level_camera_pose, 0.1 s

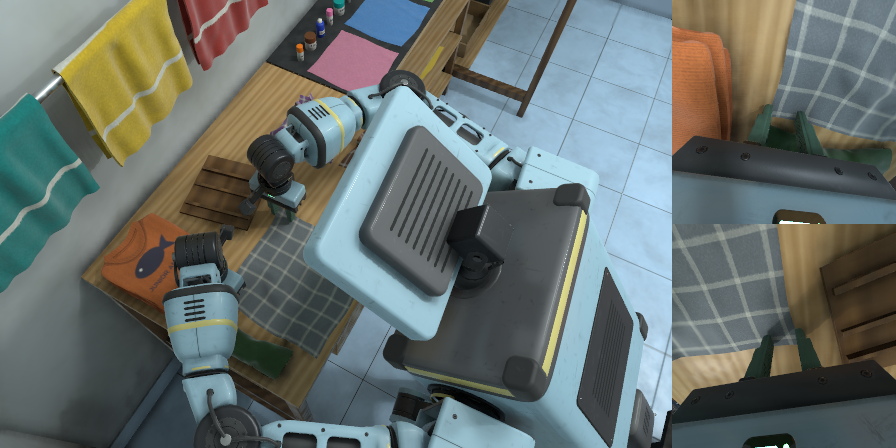R -138 993 572, 1 100 0, -89 1 46, 32. L -251 992 373, 0 100 1, 87 1 -50, 32. Base. Camera 1811, -1 88 48, 100 2 0
R466748393501600500411501546032 L437748343500600501587501450032 B500500500

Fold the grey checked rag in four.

R466750394501600500411501545032 L437750343500600501586501449032
